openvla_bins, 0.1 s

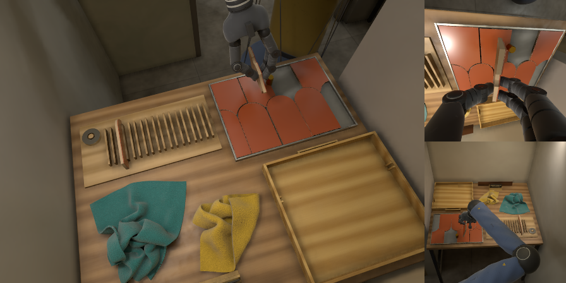R 126 -190 721, 34 66 67, 93 -36 -12, 3, tips 0 -12 175, 15 14 178, -15 12 178. Base. Camera 711, -3 -43 -90

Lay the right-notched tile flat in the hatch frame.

145 122 132 129 132 126 0 128 128 128 128 128 128 128 128 128 128 128 128
